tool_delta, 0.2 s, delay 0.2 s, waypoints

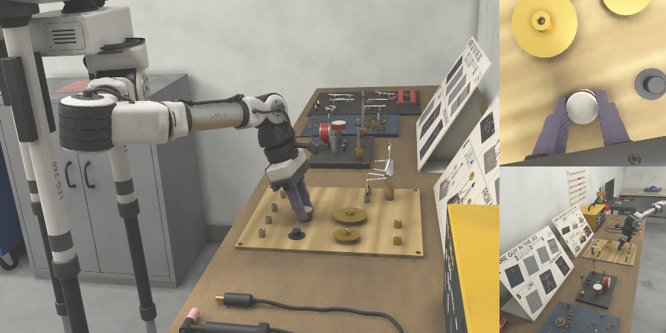R 74 502 1080, 28 95 -11, -38 0 -92, 29. Base. Camera 521, -3 34 94, 100 8 0

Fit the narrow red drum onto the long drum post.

R500501499500500500471 B499500500
